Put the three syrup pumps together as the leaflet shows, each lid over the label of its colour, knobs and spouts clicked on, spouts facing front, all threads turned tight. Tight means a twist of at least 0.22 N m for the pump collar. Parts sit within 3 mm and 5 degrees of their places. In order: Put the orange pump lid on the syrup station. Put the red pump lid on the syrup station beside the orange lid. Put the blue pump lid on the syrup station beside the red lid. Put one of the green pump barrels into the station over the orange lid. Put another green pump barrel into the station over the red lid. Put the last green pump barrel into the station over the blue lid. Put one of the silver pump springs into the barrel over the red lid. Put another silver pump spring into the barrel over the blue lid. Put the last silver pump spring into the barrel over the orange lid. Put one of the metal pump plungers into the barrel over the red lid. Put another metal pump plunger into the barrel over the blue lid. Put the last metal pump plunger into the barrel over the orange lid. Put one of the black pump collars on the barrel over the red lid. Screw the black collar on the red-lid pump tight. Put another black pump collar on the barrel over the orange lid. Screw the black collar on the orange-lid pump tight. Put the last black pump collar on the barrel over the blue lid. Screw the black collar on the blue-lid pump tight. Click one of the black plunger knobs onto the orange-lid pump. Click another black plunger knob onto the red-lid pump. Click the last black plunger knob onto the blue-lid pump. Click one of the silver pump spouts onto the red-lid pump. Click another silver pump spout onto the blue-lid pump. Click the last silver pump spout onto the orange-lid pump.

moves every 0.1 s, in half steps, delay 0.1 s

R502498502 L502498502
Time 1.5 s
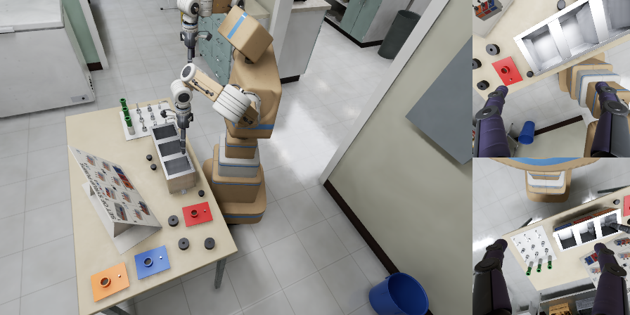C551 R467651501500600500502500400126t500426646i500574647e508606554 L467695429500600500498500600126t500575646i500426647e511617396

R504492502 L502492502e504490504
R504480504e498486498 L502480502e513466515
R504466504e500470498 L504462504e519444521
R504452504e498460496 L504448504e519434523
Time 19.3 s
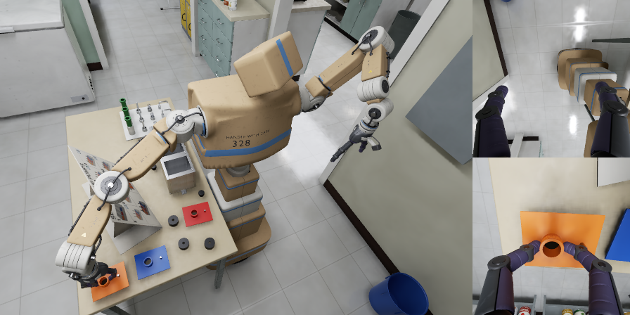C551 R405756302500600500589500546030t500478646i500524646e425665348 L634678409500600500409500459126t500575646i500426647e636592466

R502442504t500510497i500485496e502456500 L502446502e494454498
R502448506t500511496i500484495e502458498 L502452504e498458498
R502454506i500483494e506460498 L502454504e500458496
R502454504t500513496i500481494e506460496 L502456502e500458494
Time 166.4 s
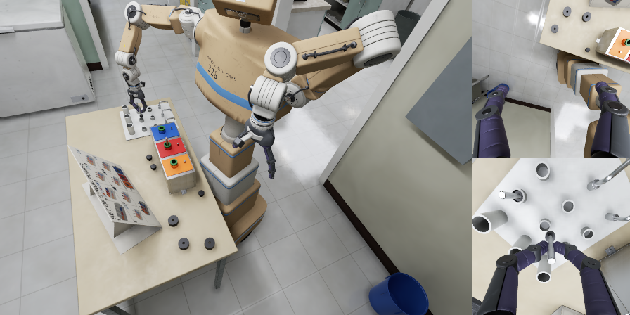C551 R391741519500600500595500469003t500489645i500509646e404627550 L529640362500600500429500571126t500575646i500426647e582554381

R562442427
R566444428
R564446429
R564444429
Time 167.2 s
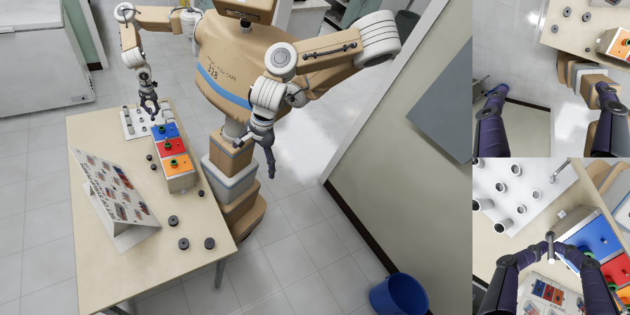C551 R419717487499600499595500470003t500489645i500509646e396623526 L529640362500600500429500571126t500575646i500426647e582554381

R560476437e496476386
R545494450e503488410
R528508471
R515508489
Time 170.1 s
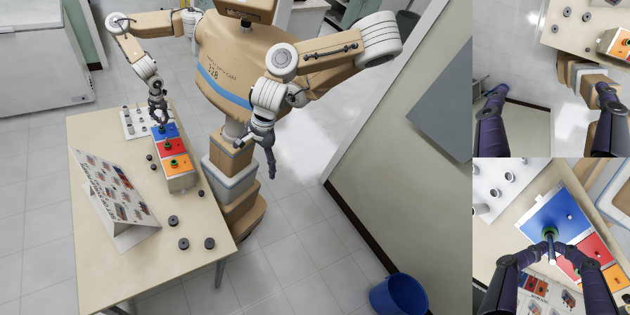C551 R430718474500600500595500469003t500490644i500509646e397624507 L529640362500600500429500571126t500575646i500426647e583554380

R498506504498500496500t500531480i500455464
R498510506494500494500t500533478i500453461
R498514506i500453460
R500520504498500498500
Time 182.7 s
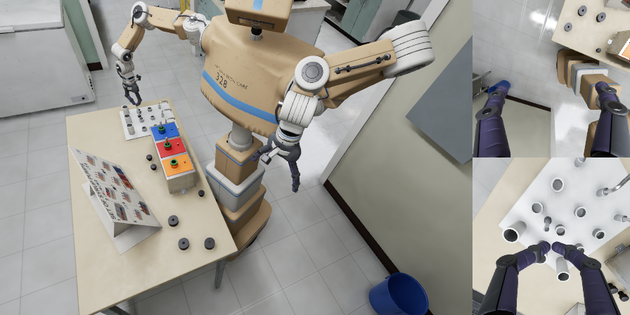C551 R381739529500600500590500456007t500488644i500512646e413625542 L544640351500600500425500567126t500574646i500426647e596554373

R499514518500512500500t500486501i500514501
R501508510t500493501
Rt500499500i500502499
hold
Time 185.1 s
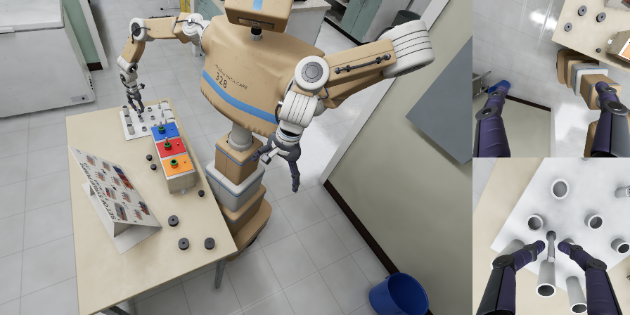C551 R381755532500600500587500451015t500484646i500516647e411636533 L544640351500600500425500567126t500574646i500426647e596554373

Rt500506500i500494500
Rt500506500i500494500
Rt500501500i500497500
Rt500505498i500493497
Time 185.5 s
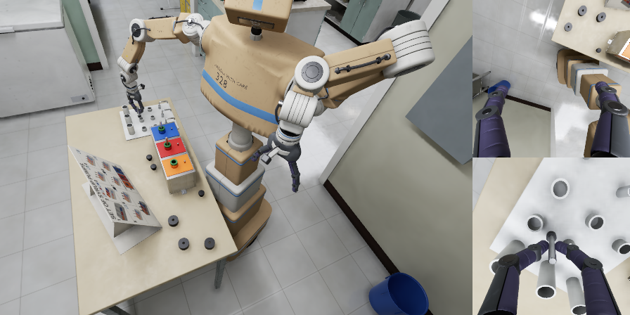C551 R381755532500600500587500451007t500489647i500513648e411636533 L544640351500600500425500567126t500574646i500426647e596554373

Rt500509495i500486493
Rt500514493i500480490
Rt500514493
R502484500t500514493i500479489
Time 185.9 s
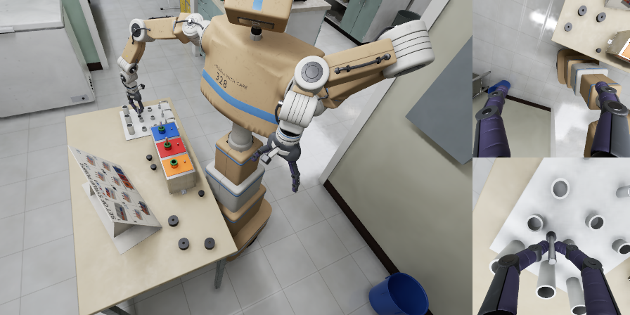C551 R381755532500600500587500451004t500490646i500511646e411636533 L544640351500600500425500567126t500574646i500426647e596554373

R502468500t500514493
R500444500
R502424500
R504424500
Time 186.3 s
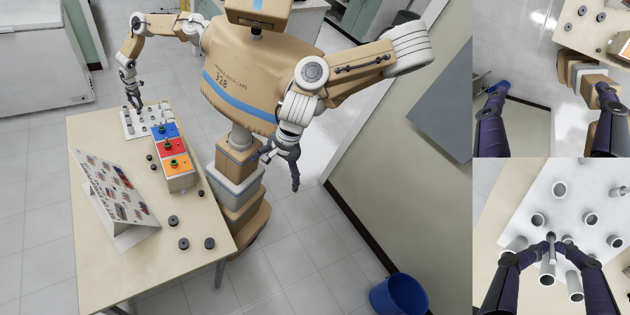C551 R381747532500600500587500451004t500490646i500511646e412631537 L544640351500600500425500567126t500574646i500426647e596554373

R504444500
R504466500
hold
hold
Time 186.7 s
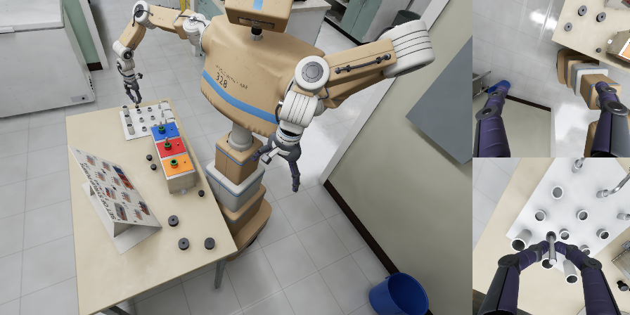C551 R381737532500600500587500451004t500490646i500511646e414623544 L544640351500600500425500567126t500574646i500426647e596554373

R502498500
hold
B501504502
B503513508
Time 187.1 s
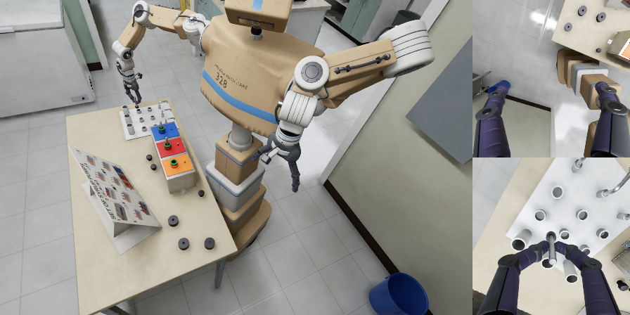C551 R381737532500600500587500451004t500490646i500511646e414623544 L544640351500600500425500567126t500574646i500426647e596554373

B505525515
B507537522
B509548528
B511557533
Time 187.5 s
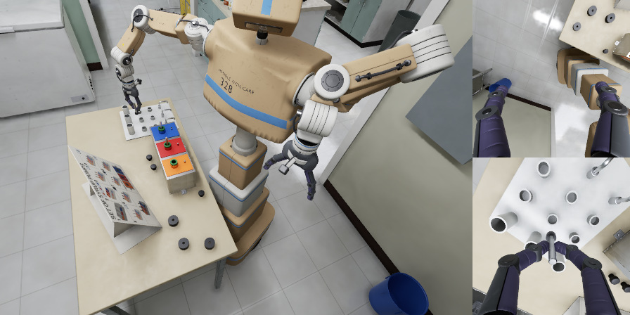C551 R386737511500600500590500456004t500490646i500511646e419623525 L560640341500600500422500562126t500574646i500426647e611555365

B512563536
B512565538
B512567539
B511565538
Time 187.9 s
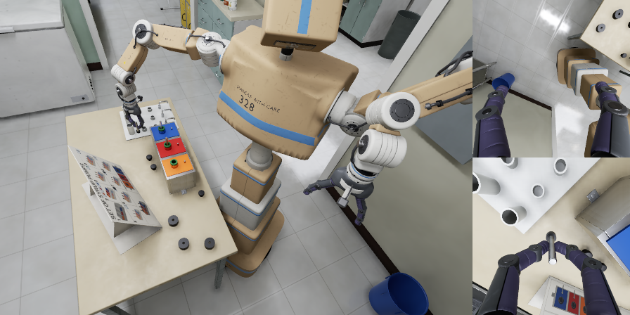C551 R397737479500600500594500465004t500490646i500511646e426623500 L586640325500600500416500554126t500574646i500426647e631555356

B511562536
B510555533
B509545527
B507535520
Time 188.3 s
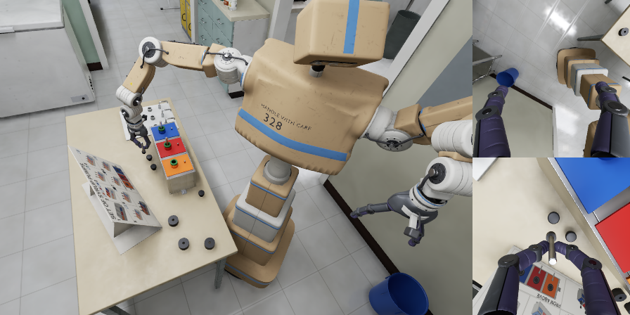C551 R413737443500600500597501475004t500490646i500511646e442623463 L618641310500600500411500545126t500574646i500426647e662554346

B504524513
B502511507
hold
hold
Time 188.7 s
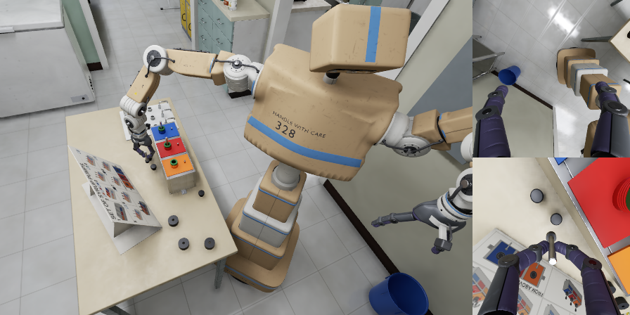C551 R418737435500600500598500478004t500490646i500511646e446624456 L626640308500600500409500542126t500574646i500426647e669554344

hold
hold
hold
hold
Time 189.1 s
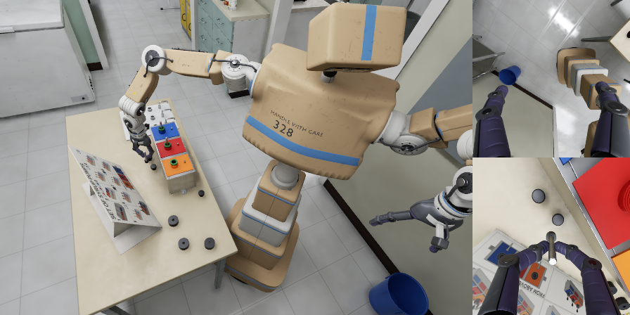C551 R417737435500600500598500478004t500490646i500511646e445623456 L625640308500600500410500543126t500574646i500426647e669554344

hold
hold
R510486499
R522470493
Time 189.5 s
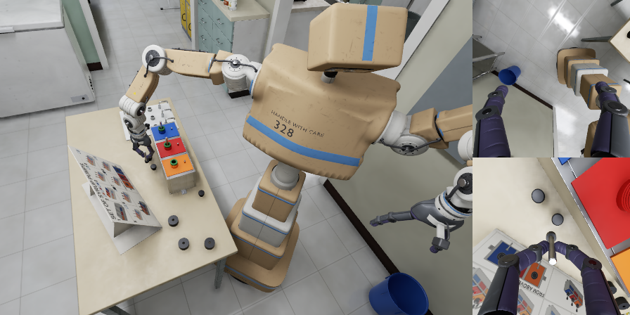C551 R417737435500600500598500478004t500490646i500511646e445623456 L624640308500600500410500543126t500574646i500426647e669554344

R541448486
R555430481
R567422478
R574428474
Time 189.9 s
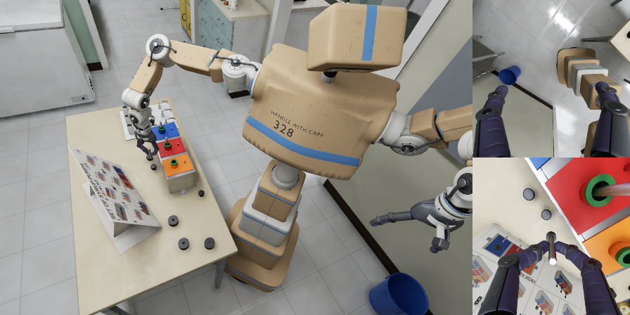C551 R426726432499600500598501478004t500490646i500511646e448619464 L625640308500600500410500543126t500574646i500426647e669554344

R582436471
R588446469
R588462469
R584478473
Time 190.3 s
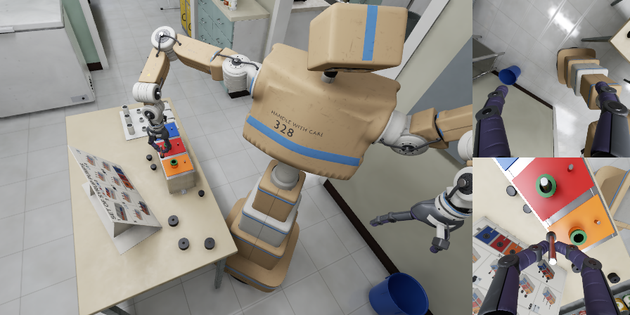C551 R442714426499600500598501478004t500490646i500511646e451615470 L625640308500600500410500543126t500574646i500426647e668554344

R563498479
R541510488
R520510495
hold
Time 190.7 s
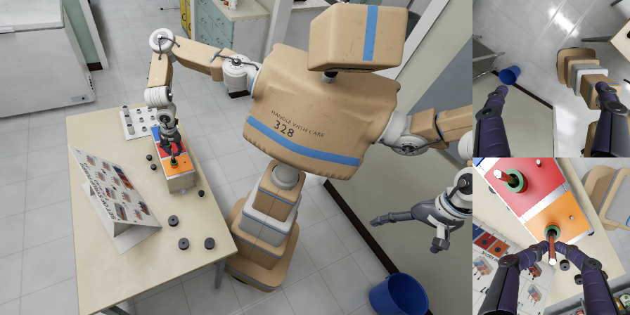C551 R454715422499600500598501478004t500490646i500511646e449616467 L625640308500600500410500543126t500574646i500426647e668554344

hold
hold
Rt500521489i500469482
Rt500525485i500464476
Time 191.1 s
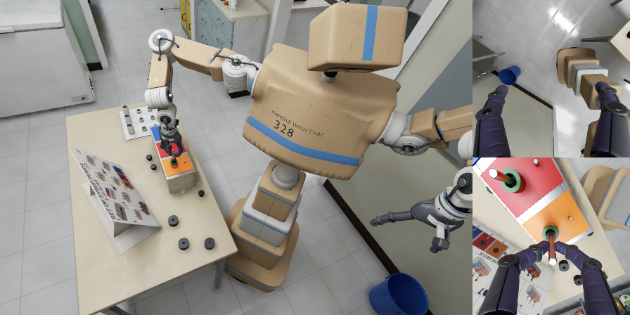C551 R454715422500600500598500478004t500490646i500511646e449616467 L625640308500600500410500543126t500574646i500426647e668554344

Ri500463475
Rt500525485
hold
hold
R500502502498500496500
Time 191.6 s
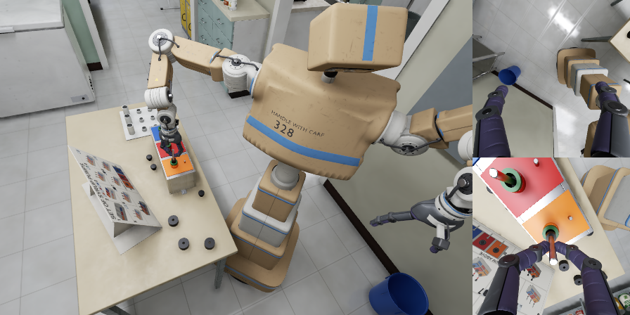C551 R454715422500600500598500478003t500491645i500511646e449616467 L625640308500600500410500543126t500574646i500426647e668554344

R496506504496500492500
R498508504
R500504500498500498500
R502504500
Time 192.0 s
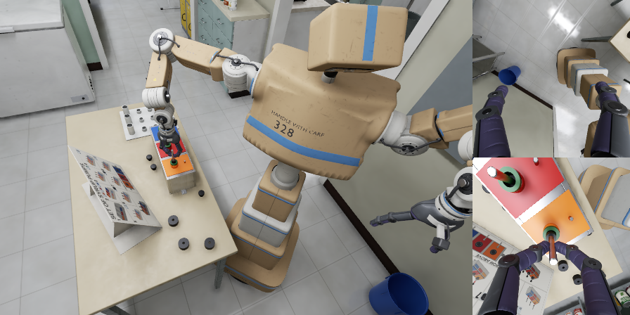C551 R453716423504600499597496478003t500491645i500511646e450616468 L624640308500600500410500543126t500574646i500426647e668554344

R502504500
R504506502
R504506502
hold
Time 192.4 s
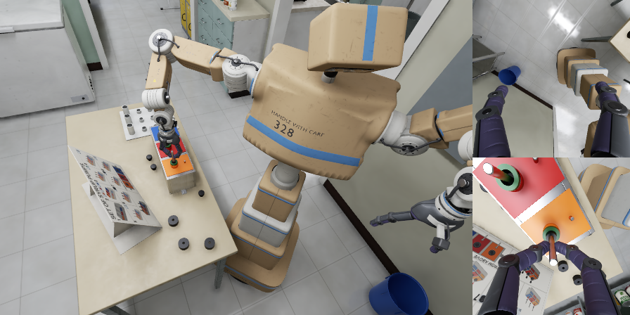C551 R453718422504600498597496478003t500491645i500511646e449616467 L625640308500600500410500543126t500574646i500426647e668554344

hold
hold
R502504502t500532479i500454463
R502508502500500498500t500533477i500452460
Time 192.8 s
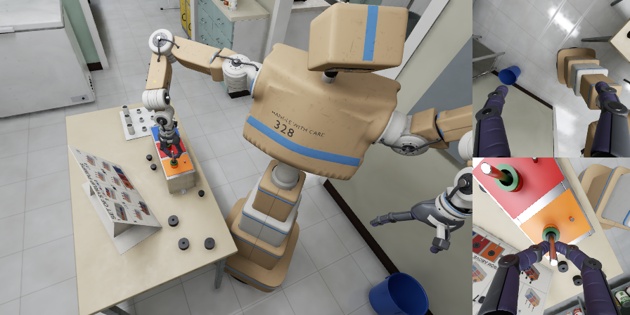C551 R453718422504600498597496478003t500491645i500511646e449616467 L625640308500600500410500543126t500574646i500426647e668554344

R502512502t500534476i500452459
R502518502
R500522502
R502524502
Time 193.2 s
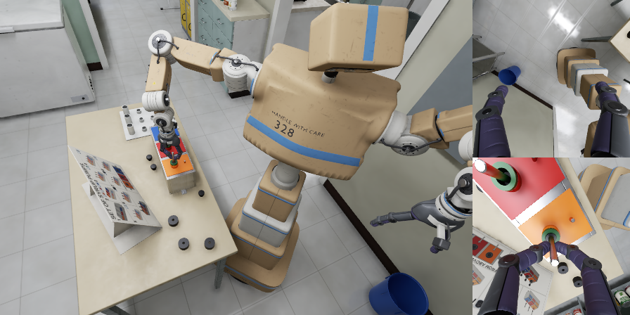C551 R453721422505600498597495478002t500492644i500511646e449617466 L625640308500600500410500543126t500574646i500426647e668554344

R502522502
R502520502
R502516502
R502512502
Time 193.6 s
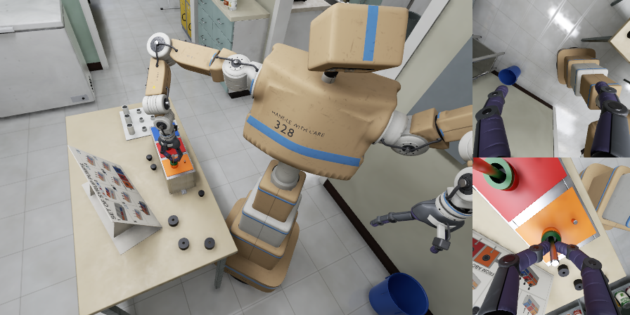C551 R453724422505600498597495478002t500492644i500511646e448618464 L625640308500600500410500543126t500574646i500426647e668554344

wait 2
R502500502t500526484i500460472
R502496502t500509496i500484493
Rt500499500i500501500
Rt500497500i500503500
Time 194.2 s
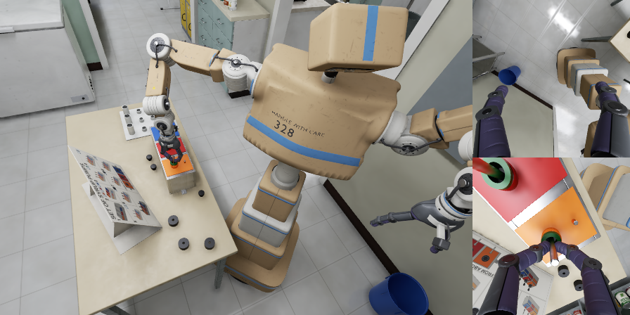C551 R453724422505600498597495478004t500491645i500511646e448618464 L625640308500600500410500543126t500574646i500426647e668554344

Rt500495500i500504500
Rt500491500i500507500
Rt500491501
R502496500t500494501i500504500
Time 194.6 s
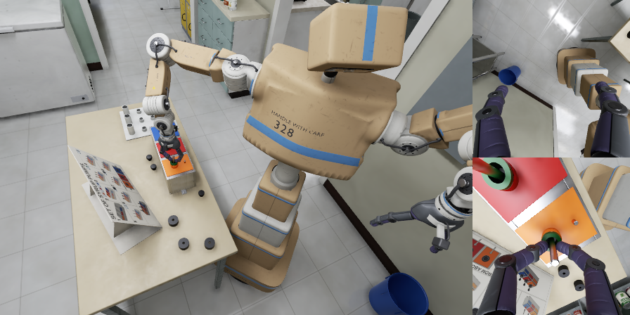C551 R453725422505600498597495478016t500484645i500517646e448618464 L625640308500600500410500543126t500574646i500426647e668554344

R502496498
R503498486500494500500
R506502472500486500500t500493500i500506500
R507506448500468502500t500482500i500518500
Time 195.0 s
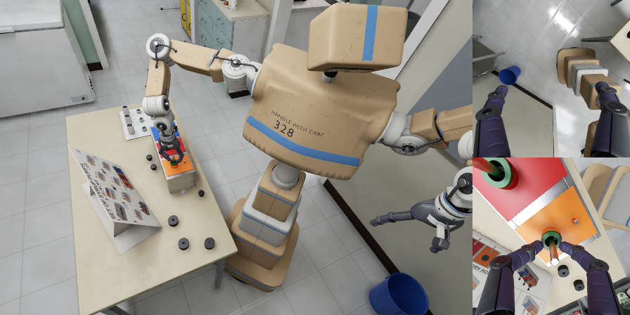C551 R453725421505600499598495479023t500480646i500520646e448619463 L625640308500600500410500543126t500574646i500426647e668554344

R508510428500448502500t500482500i500518500
R508514420500428502500t500488500e477522411
R510518420500418502500e483522407
R508522424498414504500e491524411
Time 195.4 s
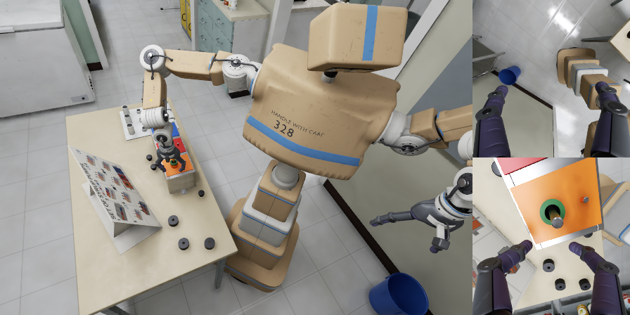C551 R454728406504600500598496521058t500462646i500537646e443624444 L624640308500600500410500543126t500574646i500426647e668554344

R510530432498412504500e497524416
R507534438498412504500e502524420
R507536440498412502500
R507540442498414502500
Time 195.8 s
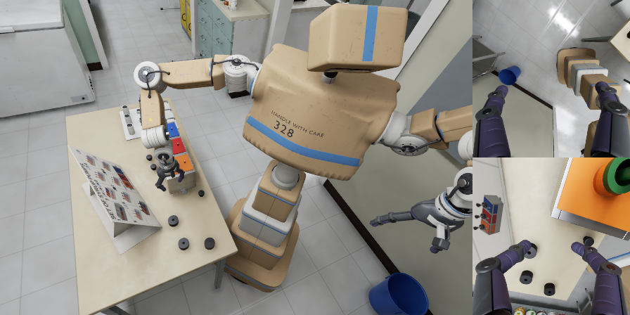C551 R455735392502600502566498575059t500462646i500538646e443629428 L625640308500600500410500543126t500574646i500426647e669554344

R507542440498414502500
R508546436498412502500
R508548434496414502500
R507546440496426502500
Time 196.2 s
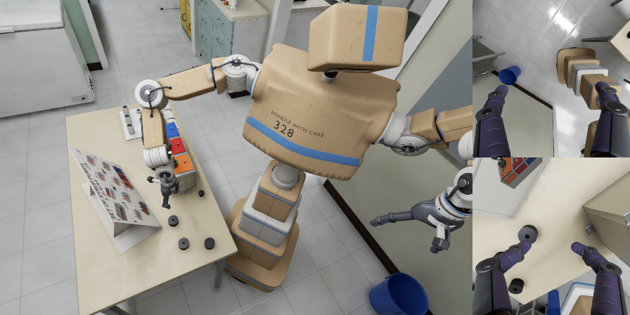C551 R456743380501600502517498599059t500462646i500538646e446634416 L625640308500600500410500543126t500574646i500426647e669554344

R507546448498440502500
R506538464498462500500
R503526480498480500500
R500514494
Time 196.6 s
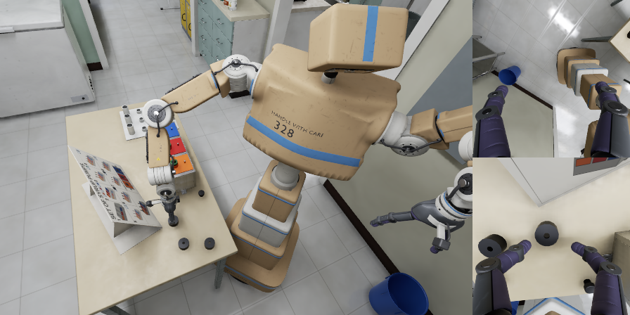C551 R458754368501600500472500596059t500462646i500538646e454641403 L625640308500600500410500543126t500574646i500426647e669554344

hold
hold
hold
hold
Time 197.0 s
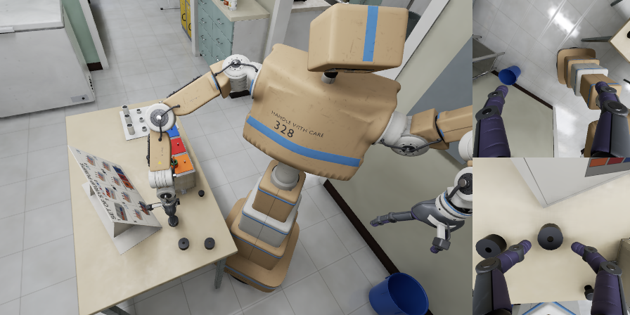C551 R458756368500600500470500596059t500462646i500538646e455642402 L625640308500600500410500543126t500574646i500426647e669554344

R502504500
R502510498 L502498502
R502518498
R502522500
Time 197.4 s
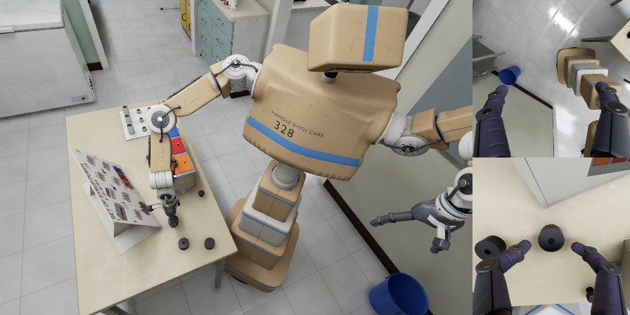C551 R458757367500600500471500596059t500462646i500538646e455643402 L625640308500600500410500543126t500574646i500426647e669554344

R502524500
R502522502t500505500i500495500
R502518502
R502514502t500505500
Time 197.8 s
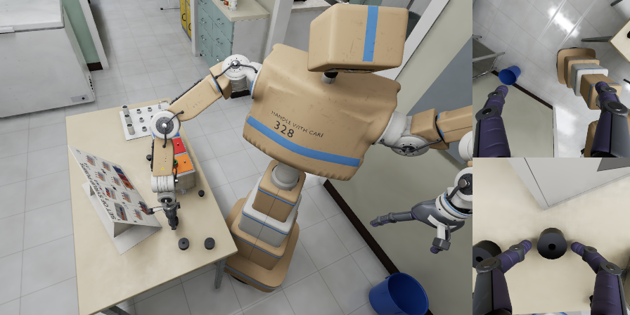C551 R458763367500600500471500596056t500464646i500536646e458647400 L625640308500600500410500543126t500574646i500426647e669554344

Rt500505500i500495500
Rt500505500i500495500
Rt500505500i500495500
Rt500505500i500495500
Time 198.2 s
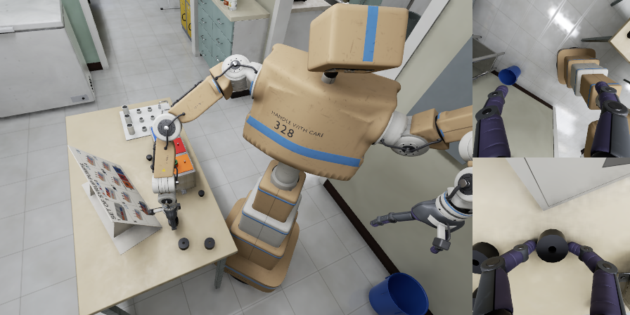C551 R458764367500600500471500596043t500470646i500530647e460649399 L625640308500600500410500543126t500574646i500426647e669554344

Rt500502500i500495500
Rt500507498i500489497
Rt500515495i500477493
Rt500523492i500468487
R500494502t500522492i500469488
R500482504t500522492i500468487
R496464508i500468488
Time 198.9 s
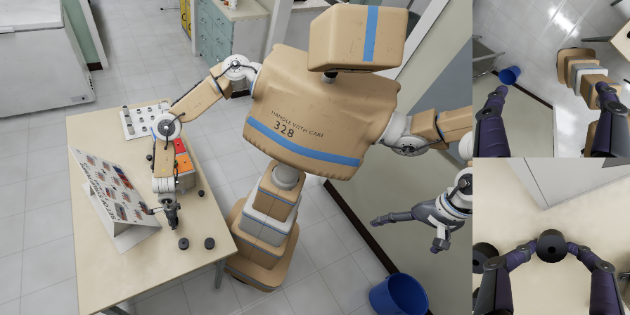C551 R458764367500600500471500596038t500473645i500528646e459648400 L625640308500600500410500543126t500574646i500426647e669554344

R485440521
R474424541
R467418558
R462418570e454434572
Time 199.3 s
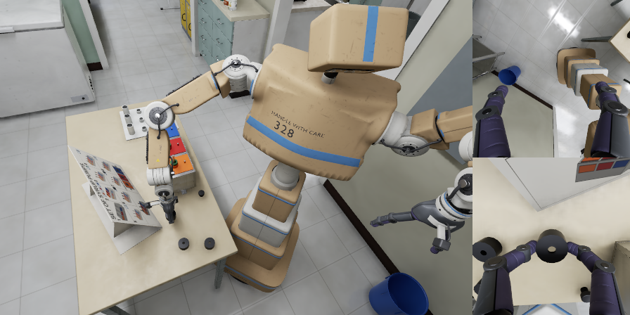C551 R455754371500600500471500596038t500473645i500528646e452640406 L625640308500600500410500543126t500574646i500426647e669554344

R466422576e464440578
R470424578e471444587
R473426581e479448591
R477428585
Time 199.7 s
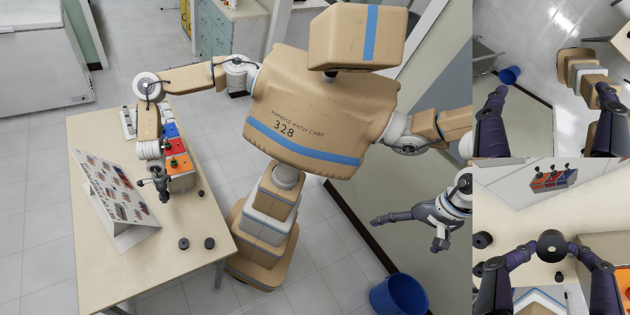C551 R446735388500600499471501596038t500473645i500528646e442624429 L625640308500600500410500543126t500574646i500426647e669555344

R481434591
R485442595
R489450598
R494450602
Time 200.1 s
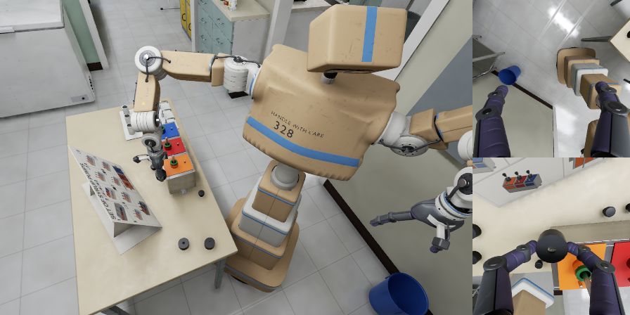C551 R442723407500600499471501596038t500473645i500528646e444619453 L625640308500600500410500543126t500574646i500426647e669555344

R500450604
R504450602
R512454601e557490593
R518456603e563472588
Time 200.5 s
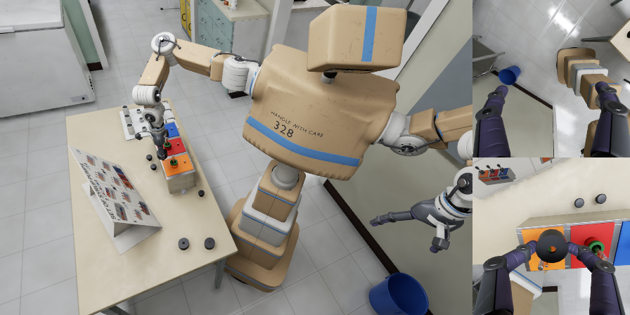C551 R442714425500600499471501596038t500473645i500528646e452620472 L625640308500600500410500543126t500574646i500426647e669555344

R525470598e562458572 Le498498494
R529482590e563466564
R526498566e548480545
R518508539
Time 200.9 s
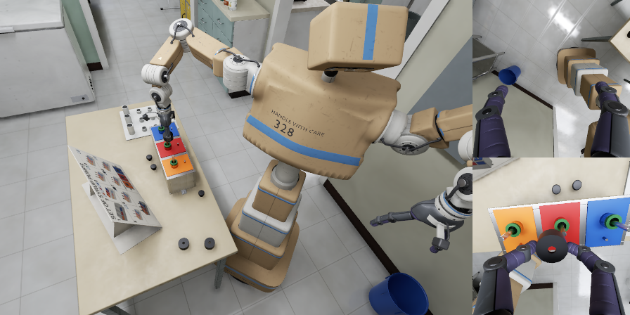C551 R447708447500600500471500596038t500473645i500528646e468613490 L625640308500600500410500543126t500574646i500426647e668555343

R509510519
hold
hold
hold
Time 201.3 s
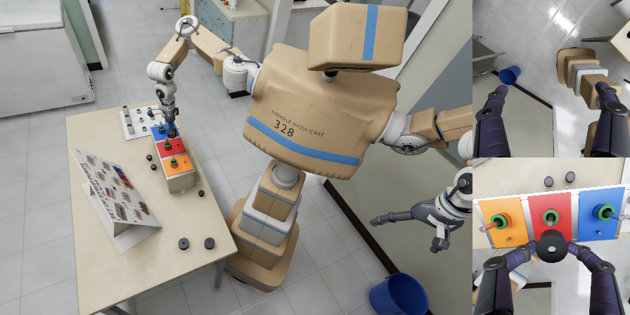C551 R448710451500600500471500596038t500473645i500528646e469613491 L625640308500600500410500543126t500574646i500426647e668555343

hold
hold
hold
R494498498
R486502493
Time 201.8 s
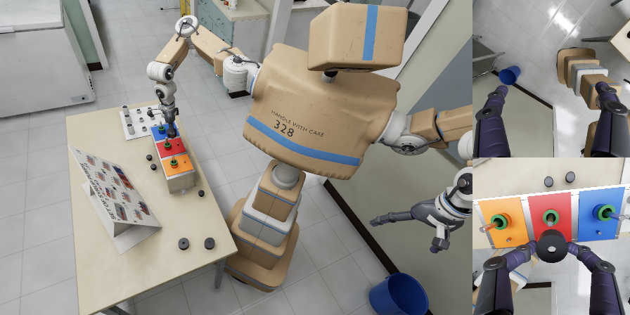C551 R448710451500600500471500596038t500473645i500528646e469613491 L625640308500600500410500543126t500574646i500426647e668555343

R479508489
R475512489
R480512491500500502500
R488510495
